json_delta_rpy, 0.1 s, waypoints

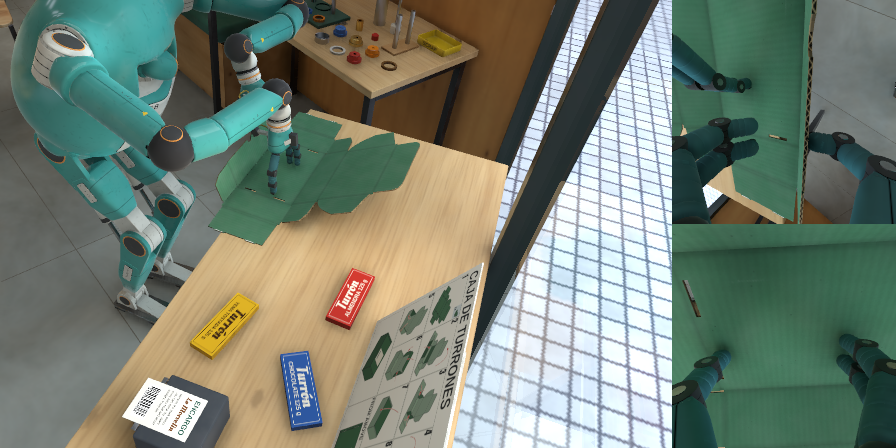R 520 -42 19, 11 1 -99, 2 100 1, 111, tips 0 -65 145, 12 64 146, -12 63 146. L 431 69 53, 43 -9 -90, -90 7 -43, 43, tips 0 29 129, 12 -31 131, -12 -31 131. Base. Camera 932 -1085 959, -17 69 -70, 94 33 10

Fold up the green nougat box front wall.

{"right": {"position": {"x": -3.6, "y": -0.9, "z": -13.1}, "rotation": {"roll": -1.5, "pitch": 0.4, "yaw": 0.2}, "grip": 0.76, "thumb": {"thumb_x": 0.0, "thumb_y": 2.2, "thumb_z": 0.8}, "index": {"index_x": 0.0, "index_y": -5.3, "index_z": 2.0}, "middle": {"middle_x": 0.0, "middle_y": -0.2, "middle_z": 0.4}}, "left": {"position": {"x": -13.8, "y": 21.2, "z": -13.5}, "rotation": {"roll": -1.9, "pitch": 0.5, "yaw": -9.3}, "grip": 0.36, "thumb": {"thumb_x": 0.0, "thumb_y": 2.5, "thumb_z": 1.0}, "index": {"index_x": 0.0, "index_y": -0.6, "index_z": -0.5}, "middle": {"middle_x": 0.0, "middle_y": -0.7, "middle_z": -0.5}}, "base": {"forward": 0.0, "left": 0.1, "turn_left": 0.0}}
